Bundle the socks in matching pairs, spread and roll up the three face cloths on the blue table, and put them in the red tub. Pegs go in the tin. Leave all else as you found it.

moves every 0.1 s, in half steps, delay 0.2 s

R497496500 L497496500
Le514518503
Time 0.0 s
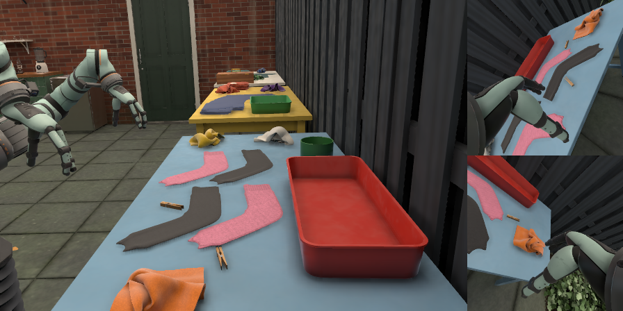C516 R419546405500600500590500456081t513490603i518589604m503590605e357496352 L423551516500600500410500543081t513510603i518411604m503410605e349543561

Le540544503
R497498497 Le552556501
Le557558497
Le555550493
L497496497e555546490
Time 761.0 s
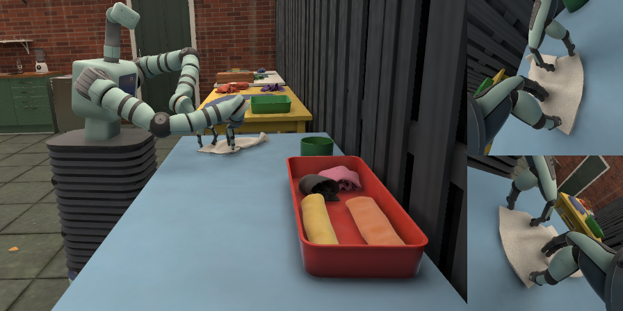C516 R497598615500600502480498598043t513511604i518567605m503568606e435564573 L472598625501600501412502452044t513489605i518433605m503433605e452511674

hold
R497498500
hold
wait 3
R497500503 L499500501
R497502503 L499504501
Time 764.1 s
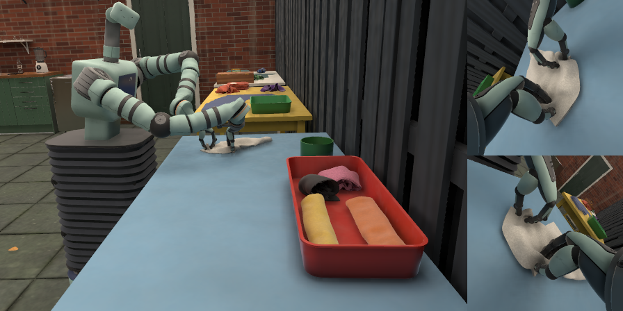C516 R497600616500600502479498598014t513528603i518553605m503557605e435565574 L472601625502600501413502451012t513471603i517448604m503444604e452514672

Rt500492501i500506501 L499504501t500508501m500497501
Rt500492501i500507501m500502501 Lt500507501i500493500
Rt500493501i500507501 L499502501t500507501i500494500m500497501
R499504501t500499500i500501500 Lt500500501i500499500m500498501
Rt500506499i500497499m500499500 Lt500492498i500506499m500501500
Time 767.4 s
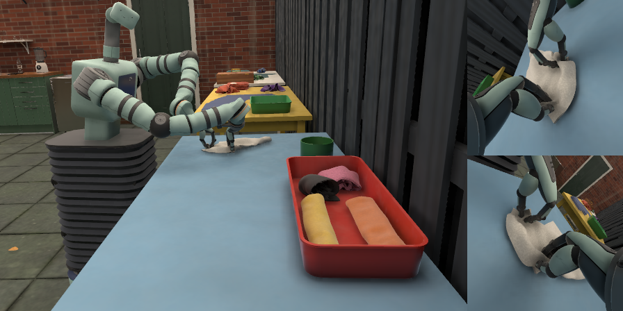C516 R497600616500600502479498598006t514533602i517550604m503554604e435564574 L472601625502600501413502451002t514465603i517451604m504450604e452513673

R501458504501506501500t502518492 L499456510501506499500
R501446507503510500500m501493498 L497444514501510496500
R503438508503516500500i500486494 L499438518501512496500t501482492m500506498
R504436507504520501500 L503436523501514496500
R507436507506522500500t502519492m500493497 L506436528503518497500
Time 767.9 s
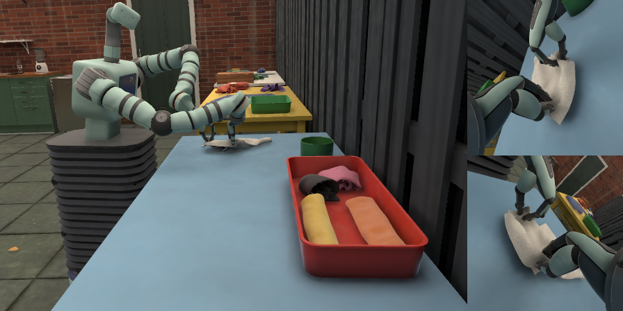C516 R498592616499600503484497599005t513533603i517549605m503553605e436562572 L472592627503600501410503456002t514465603i518451605m504450604e452506676

R509436508506522500500 L509438531503518497500m500507497
R506438508504522499500i500485494 L509440531501518496500t501482491i499516493
R501442504504526499500m500492497 L507444530501520496500
R500444503504528499500 L507446530501520496500i498516494
R499448501504530499500 L509450528501520496500
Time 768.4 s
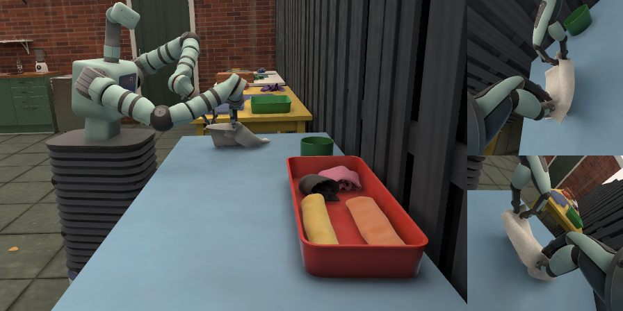C516 R500575618500600507504493600005t513534603i518550605m504553605e437557568 L474575634508600502404508472001t515465603i519451605m503450605e453493689

R499452501506532497500i497485494 L511454528501522496500
R496454501506532497500t503519491 L511456528501524496500t500481491
R496454501504532499500 L513458530501524496500m501507497e504502572
R494456503504532499500e496496490 L513458530501524496500i496516493
R494456503506532497500e497498492 L513458530501522496500
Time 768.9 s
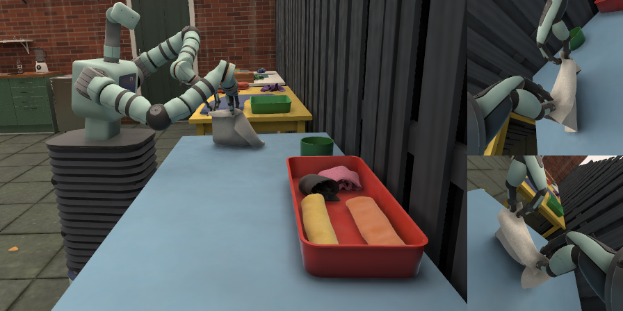C516 R499562619505599511532488594005t512534603i520549605m503553605e435555562 L478562641512599500401512493001t516465603i520452605m503451605e452487706

R493456501506532497500m500491497 L513456530501522496500
R493452501504532499500t504519491 L516454530499524496500t502481491
R492450503504532496500 L516454530499524496500
R490450507503532494500 L517454531499526496500
R487448507503532494500i497484493 L520450531499526496500
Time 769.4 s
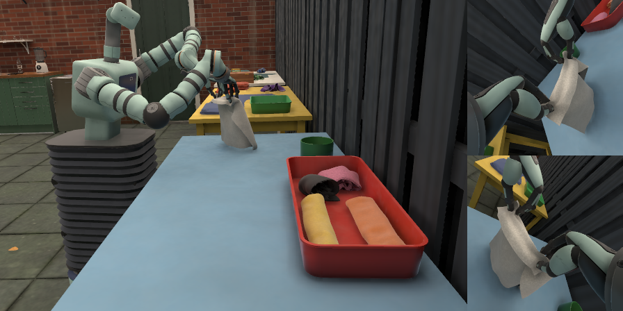C516 R498550621510599514558483579004t511534603i519549605m503552605e435552558 L483550648517599496403517516001t513465603i513451605m504450605e451487724

R486446509503532494500 L520450531500526494500
R483446511503532497500 L521450530497526494500
R482446513503532497500e511464506 L523448528497526494500
R483452511503528494500m501491496 L521454527499522496500
R486460509501524496500 L518462521500518497500
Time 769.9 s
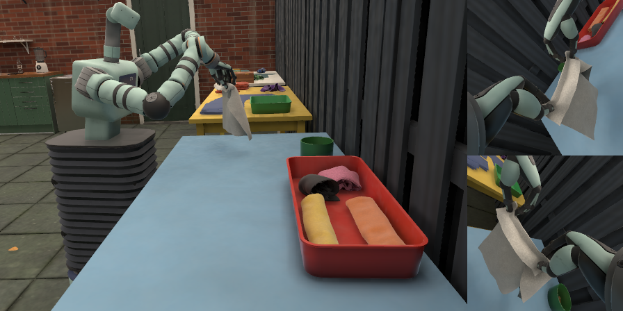C516 R494537624518598513578478558004t510534603i517549605m503552606e436543556 L488537654520597490411522539001t513464603i513451605m504450605e445489742

R490470504500518497500 L516472516500514497500
R493478501500512497500 L513480513500508497500i503517493
R494486497 L506490508
R496492496500502500500 L501496507500500500500
hold
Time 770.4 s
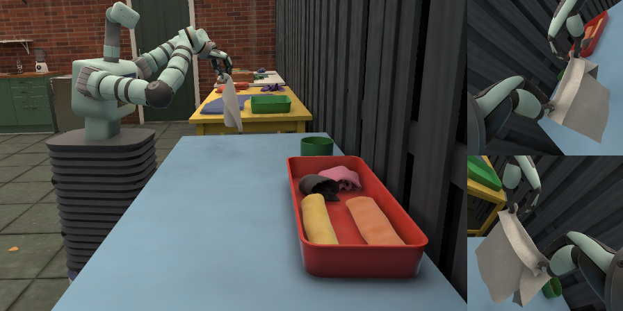C516 R492528627523597511587474541004t510534603i517549605m504552606e438535557 L493527659521597485419526553001t514464603i514451605m504450605e441490749

L500498503m500508496
hold
hold
hold
hold
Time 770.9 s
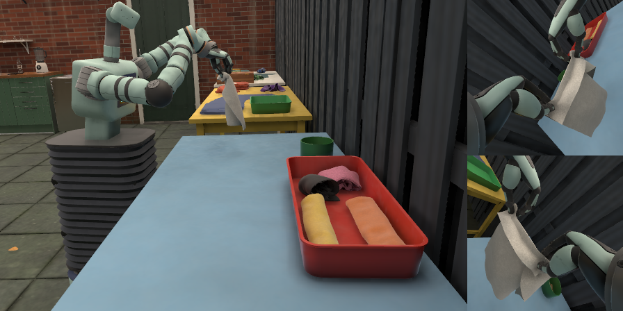C516 R491527627523597511588474541004t510534603i517549605m504552606e439534557 L493527659521597485420526554001t515464603i515451605m504451605e441491749

hold
hold
hold
hold
hold
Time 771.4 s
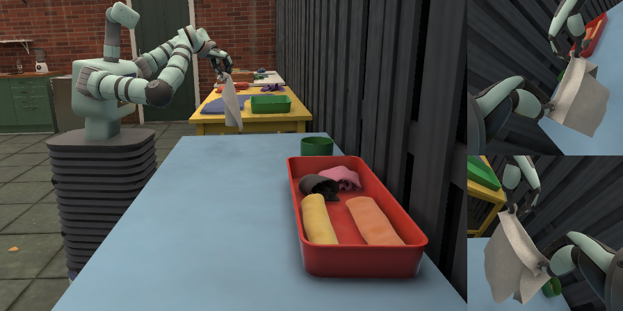C516 R491527627523597511588474541004t510534603i517549605m504552606e439534557 L493527659521597485420526554001t515464603i515451605m504451605e441491749

hold
hold
hold
hold
hold
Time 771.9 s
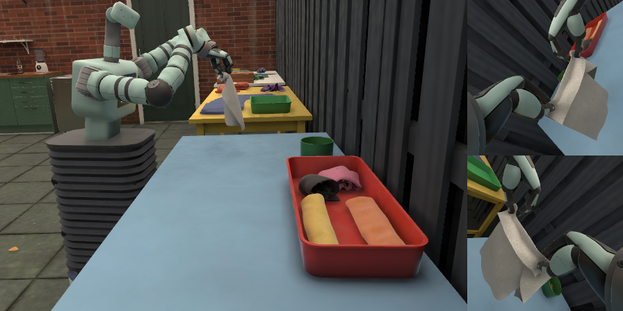C516 R491527627523597511588474541004t510534603i517549605m504552606e439534557 L493527659521597485420526554001t515464603i515451605m504451605e441491749

hold
hold
hold
hold
hold
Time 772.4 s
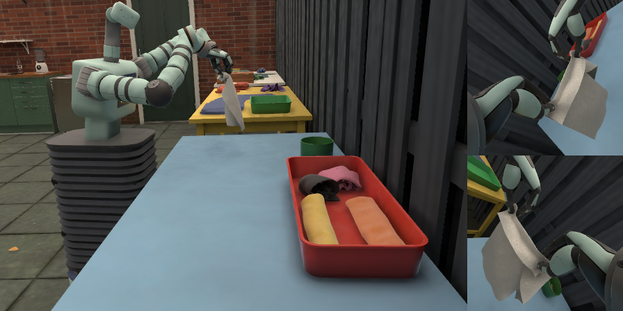C516 R491527627523597511588474541004t510534603i517549605m504552606e439534557 L493527659521597485420526554001t515464603i515451605m504451605e441491749

hold
hold
hold
hold
hold
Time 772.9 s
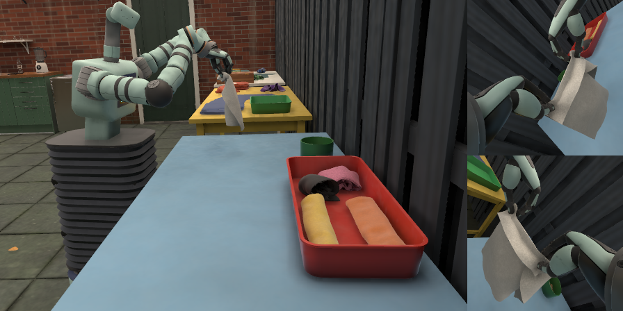C516 R491527627523597511588474541004t510534603i517549605m504552606e439534557 L493527659521597485420526554001t515464603i515451605m504451605e441491749

hold
B500498500
B500493500
B499488501
B498482501
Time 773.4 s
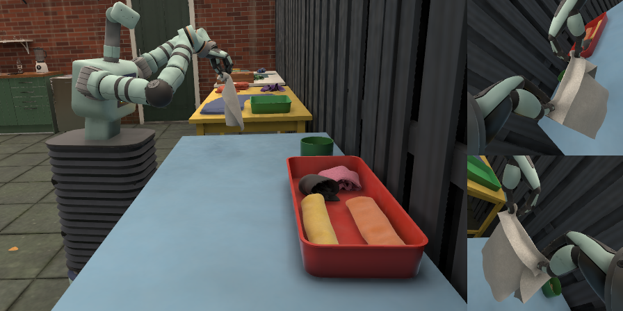C516 R491527627523597511588475541004t510534603i517549605m504552606e438534557 L493527659521597485420526553001t515464603i515451605m504451605e441491749

B497476501
B497471502
B497467502
B496461502
B496457502
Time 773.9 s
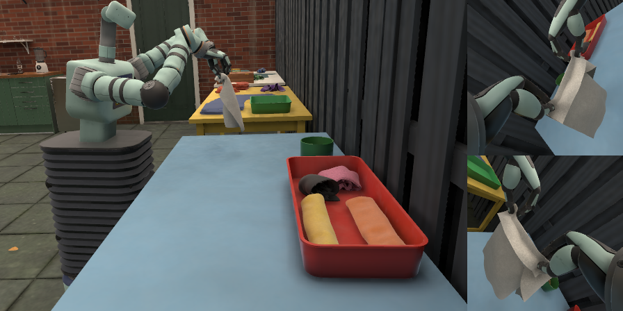C516 R489527617523597511587475541004t510534603i517549605m504552606e436534546 L490527649521597485419526553001t515464603i515451605m504451605e438491738

L500498500 B495452502
B495448503
B495445503
B494441503
B494438503
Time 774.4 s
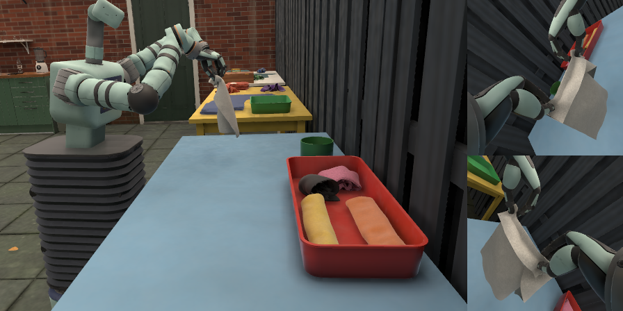C516 R484527594523597511587475542004t510534603i517549605m504552606e432534523 L485527626521597485419526552001t515464603i515451605m504451605e432491715

B494435504
B493433504
B493431504
B492429504
B492428504
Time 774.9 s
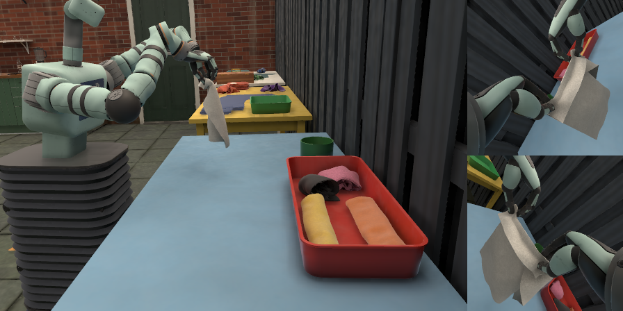C516 R477527561523597512587474543004t510534603i517549605m504552606e427534490 L478527593522597486418526551001t515464603i515451605m504451605e424491681

B493429504
Rt505520491 B493429504
B493428503
B494428503
B494430504
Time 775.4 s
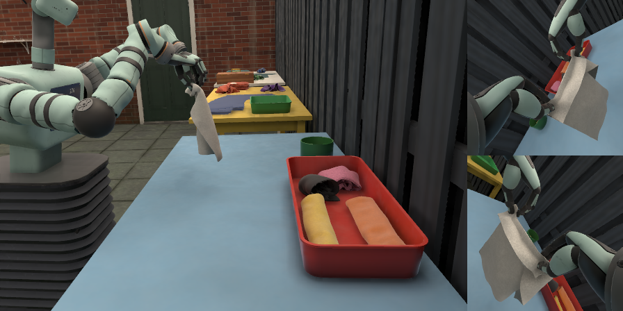C516 R470528524522597512586475545004t510534603i517549605m504552606e420534452 L471527556522597486417526550001t515464603i515451605m504451605e415491644

B493431504
B493433503
B494436503
B494439504
B494442503
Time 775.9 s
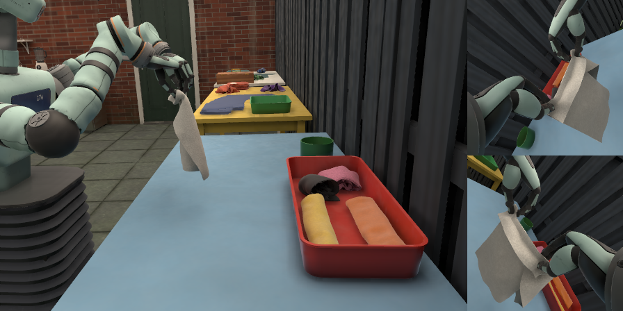C516 R464527487522597512585475546004t510534603i517549605m504553606e415534415 L464527519522597486417526549001t515464603i515451605m504451605e407491606

B495445503
B496449503
B495453502
B495458502
B496463502
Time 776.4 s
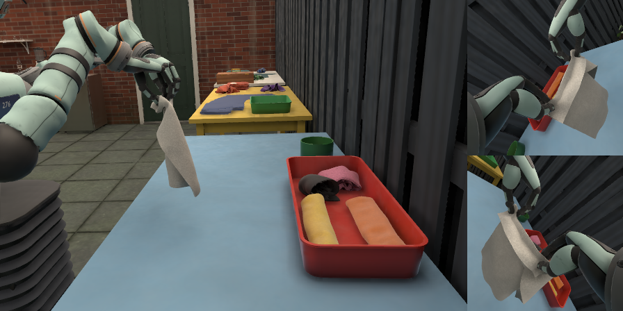C516 R459527457522597513585474547004t510534603i517549605m504553606e411534384 L458527489522597487416526548001t515464603i515451605m504451605e401491576

B497468502
B498472502
B498478501
B498483501
B499489501
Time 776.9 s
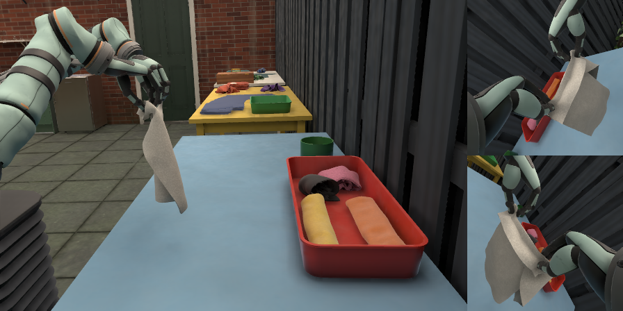C516 R456527439522597513584474547004t510534603i517549605m504553606e409534365 L455527470522597487416526547001t515464603i515451605m504451605e397491557

B500495500
hold
hold
hold
hold
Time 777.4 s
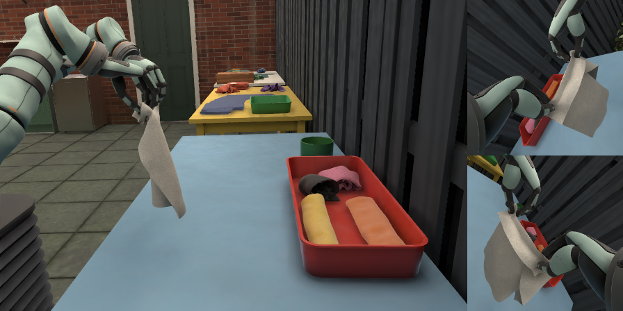C516 R455527434522597513584474547004t510534603i517549605m504553606e408534360 L455527466522597487416526547001t515464603i515451605m504451605e396491552

hold
R497496497500500500500 L497496497500500500500
hold
hold
R499498499
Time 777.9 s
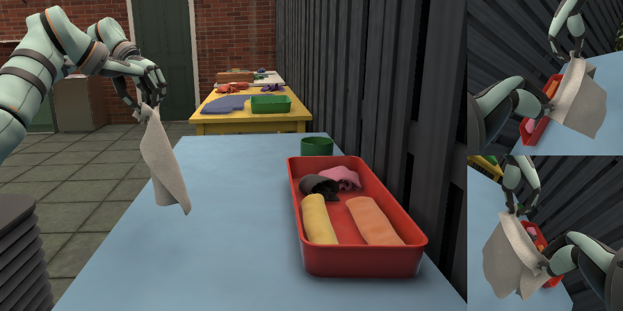C516 R455527434522597513584475547004t510534603i516549605m504553606e408534360 L454527465522597486416526547001t515464603i515451605m504451605e396491552

hold
hold
hold
hold
hold
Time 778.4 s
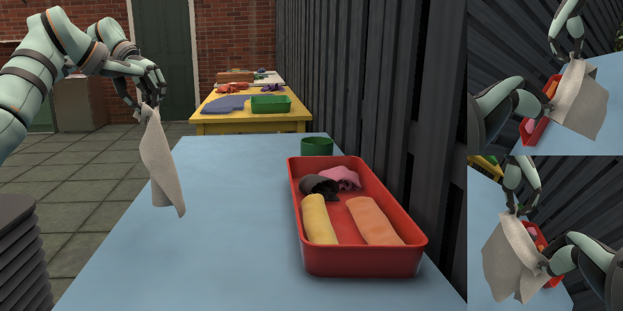C516 R455527434522597513584475547004t510534603i516549605m504553606e408534360 L454527465522597486416526548001t515464603i515451605m504451605e396491552

hold
hold
hold
hold
hold
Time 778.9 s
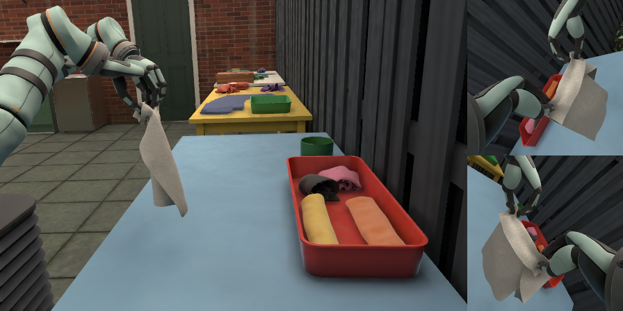C516 R455527434522597513584475547004t510534603i516549605m504553606e408534360 L454527465522597486416526547001t515464603i515451605m504451605e396491552

hold
hold
hold
hold
hold
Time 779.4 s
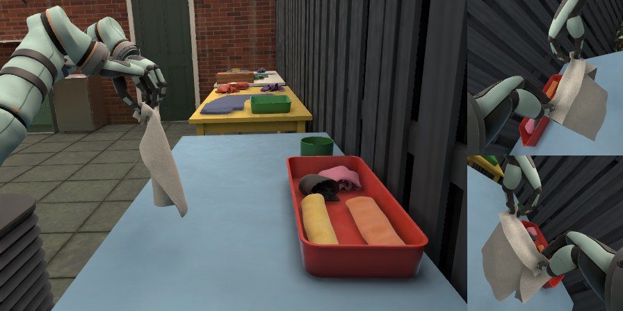C516 R455527434522597513584475547004t510534603i516549605m504553606e408534360 L454527465522597486416526547001t515464603i515451605m504451605e396491552

hold
hold
hold
hold
hold
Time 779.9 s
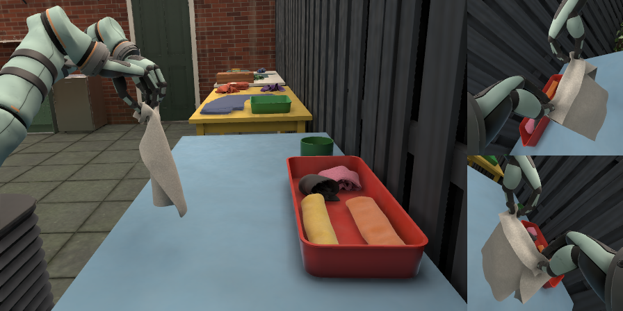C516 R455527434522597513584475547004t510534603i516549605m504553606e408534360 L454527465522597486416526547001t515464603i515451605m504451605e396491552

hold
hold
hold
hold
hold
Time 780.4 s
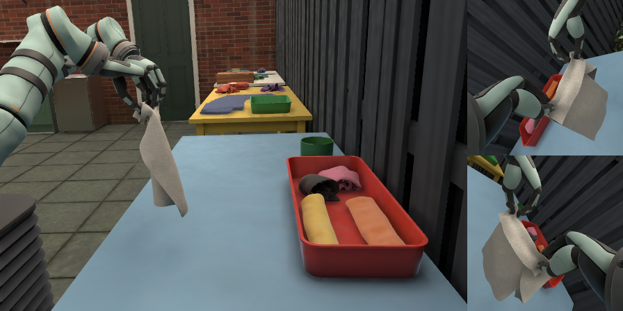C516 R455527434522597513584475547004t510534603i516549605m504553606e408534360 L454527465522597486416526547001t515464603i515451605m504451605e396491552

hold
hold
hold
hold
hold
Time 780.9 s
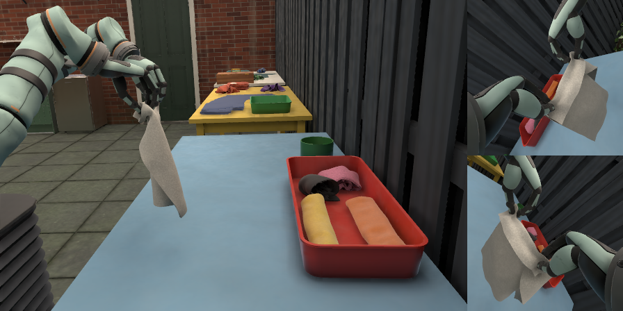C516 R455527434522597513584475547004t510534603i516549605m504553606e408534360 L454527465522597486416526547001t515464603i515451605m504451605e396491552

hold
hold
hold
hold
hold
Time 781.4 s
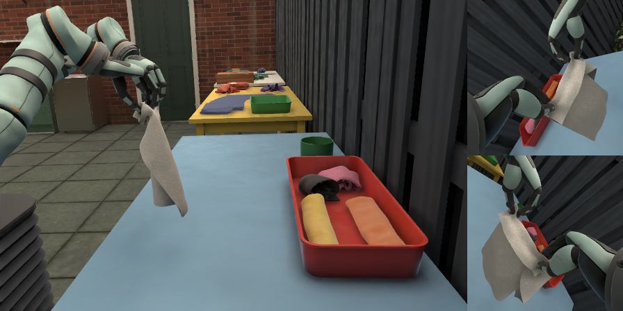C516 R455527434522597513584475547004t510534603i516549605m504553606e408534360 L454527465522597486416526547001t515464603i515451605m504451605e396491552

hold
hold
hold
hold
hold
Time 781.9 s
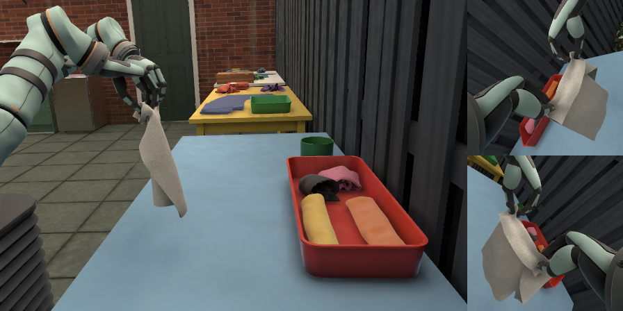C516 R455527434522597513584475547004t510534603i516549605m504553606e408534360 L454527465522597486416526547001t515464603i515451605m504451605e396491552

hold
hold
hold
hold
hold
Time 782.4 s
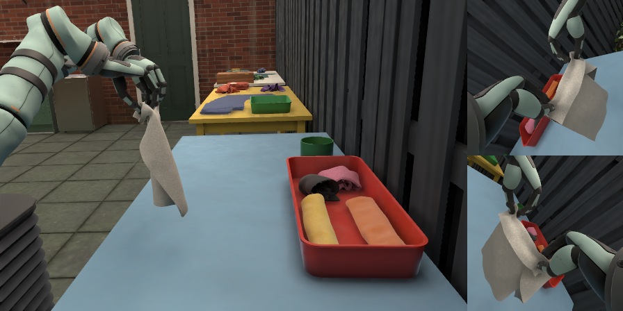C516 R455527434522597513584475547004t510534603i516549605m504553606e408534360 L454527465522597486416526547001t515464603i515451605m504451605e396491552

hold
hold
hold
hold
hold
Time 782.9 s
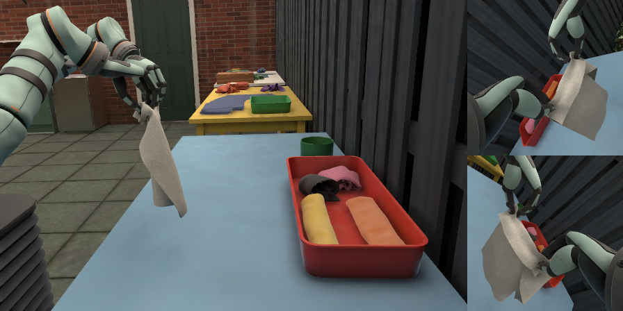C516 R455527434522597513584475547004t510534603i516549605m504553606e408534360 L454527465522597486416526547001t515464603i515451605m504451605e396491552

hold
hold
hold
hold
hold
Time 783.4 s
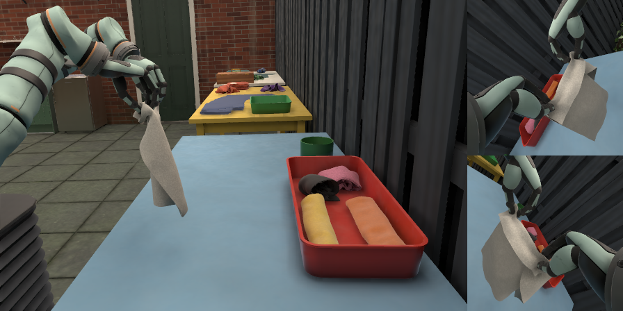C516 R455527434522597513584475547004t510534603i516549605m504553606e408534360 L454527465522597486416526548001t515464603i515451605m504451605e396491552

hold
hold
hold
hold
hold
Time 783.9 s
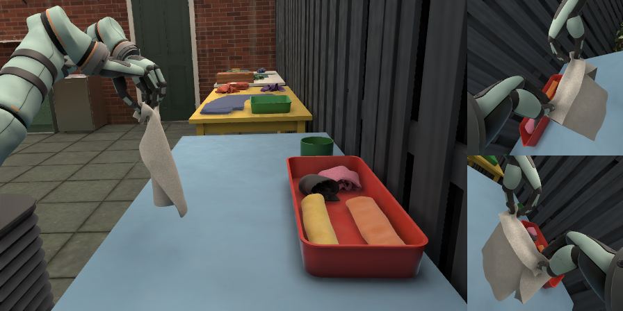C516 R455527434522597513584475547004t510534603i516549605m504553606e408534360 L454527465522597486416526547001t515464603i515451605m504451605e396491552

hold
hold
hold
hold
hold
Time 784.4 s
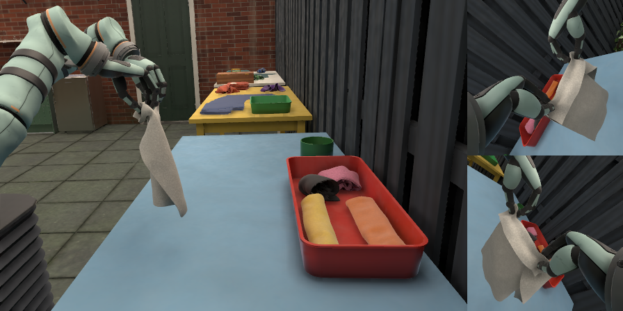C516 R455527434522597513584475547004t510534603i516549605m504553606e408534360 L454527465522597486416526547001t515464603i515451605m504451605e396491552

hold
hold
hold
hold
hold
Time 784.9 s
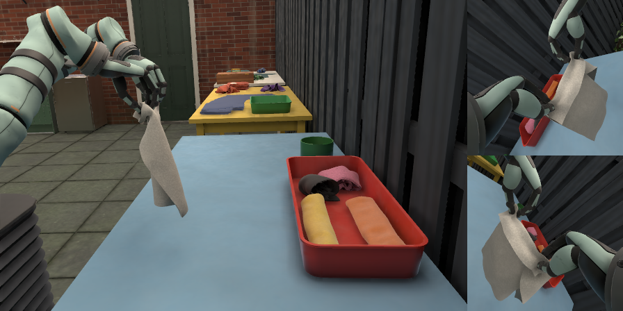C516 R455527434522597513584475547004t510534603i516549605m504553606e408534360 L454527465522597486416526547001t515464603i515451605m504451605e396491552

hold
hold
hold
R506496494 L508500500
R514496491 L517500497
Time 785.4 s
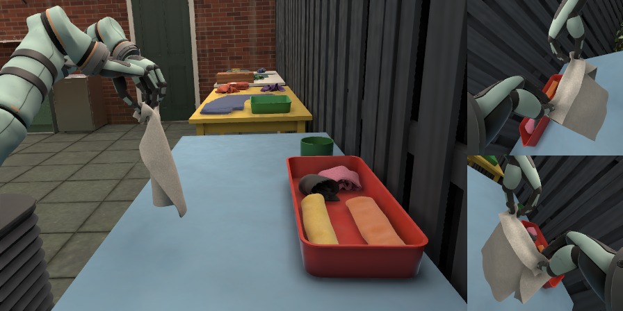C516 R455527434522597513584475547004t510534603i516549605m504553606e408534360 L454527465522597486416526548001t515464603i515451605m504451605e396491552

R523498489500502500500 L527500493
R530500487 L535500490
R541500484499504499500 L547500487501500499500
R549500484 L554502486
R552502484501504499500 L557504486500500500500
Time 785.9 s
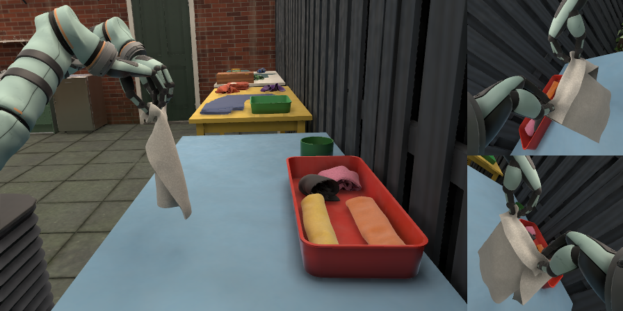C516 R460528433522597513585475547004t510534603i516549605m504553606e409535361 L460527464522597486416526548001t515464603i515451605m504451605e399492549

R552504484501504499500 L558506487
R551504486499504499500 L557508489501500499500
R551504489499504499500 L555506490
R551506489500504497500 L555506490500500497500
R554506489500504497500 L557508491
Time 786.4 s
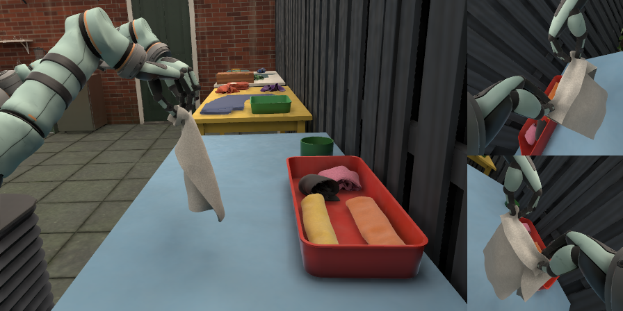C516 R475529429522597512586475544004t510534603i516549605m504553606e410535365 L476529460522597487416525549001t515464603i515451605m504451605e407495540

R555506490500504497500 L557510491500500497500
R555508490500504494500 L558512493499500496500
R559510491503502492500 L564510496496500493500e521526459
R566510493504500490500 L568512497494500492500
R565514494503500489500 L566516498496498490500
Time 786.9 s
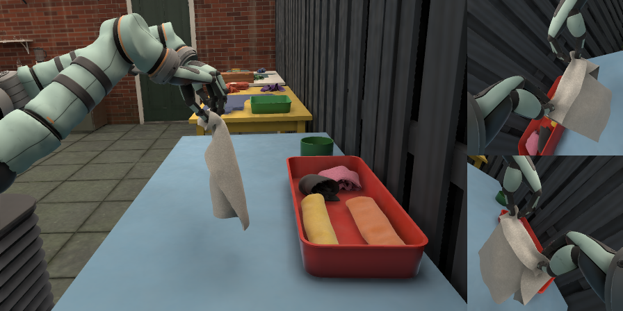C516 R490532427524596512587473541004t510534603i516548605m504553606e412534371 L492531457523596486417527550001t515464603i515451605m504451605e413501530

R558518496503502489500 L558518501494498489500
R540520497504502490500 L540522503496498490500
R520526500503500492500 L523528503497498492500
R504540499501500493500 L507542501497500494500
R496554499 L496556501
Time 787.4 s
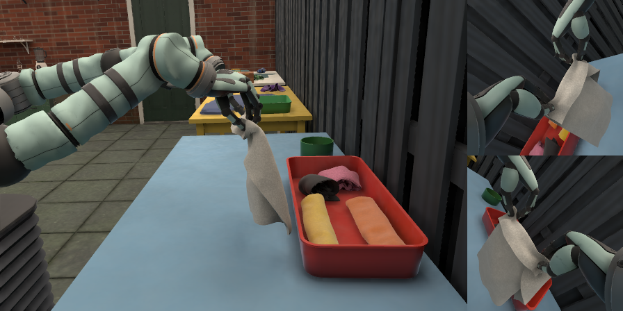C516 R507536426531594516585465540004t510534603i516549605m504553606e414533378 L508536456530594482420535548001t515464603i515451605m504451605e418509521

R490558499 L490558501
R486554500499500501500 L484554501501498501500
R476544499499500504500 L476546501503498503500
R466538500497500506500 L465538502503500506500e497506514
R455534500497500506500 L453534502503500506500e494500520
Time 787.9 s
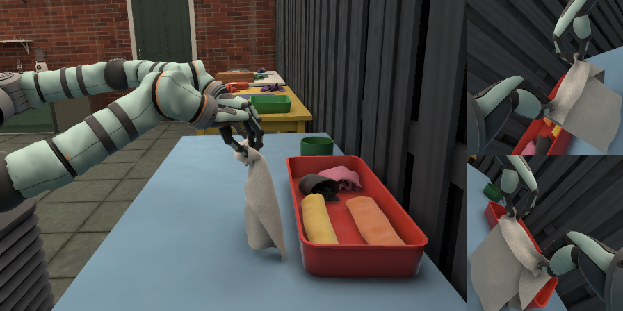C516 R507551426533593516584463540004t510534603i516549605m504553606e412543376 L508550456532593481420537548001t515464603i515451605m504451605e418516523

R446530500497500506500 L446532503503500506500
R442530502497500506500 L442530504504500507500
R442532502497500508500 L439532504504500507500
R445532502497500508500 L443532503504500507500
R446532503496500507500 L446532503504500507500
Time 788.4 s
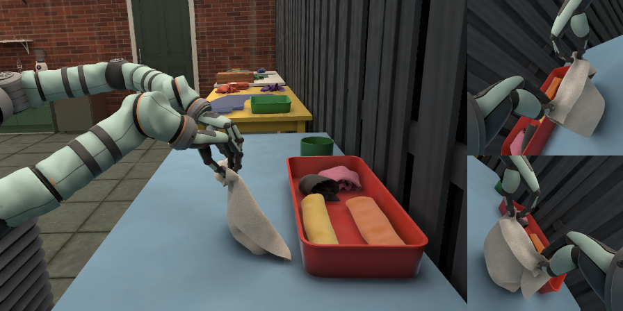C516 R495561427529595513586468541004t510534603i516549605m504553606e407553369 L496561457527595484419532549001t515464603i515451605m504451605e416516530

R448532502496500507500 L446532503504500507500
R449532500497500508500 L449532503504500507500
R452532500497500508500 L452532503504500507500
R453532502497500508500 L452532503504500507500e497506508
R451532502496500507500 L452534503506500508500
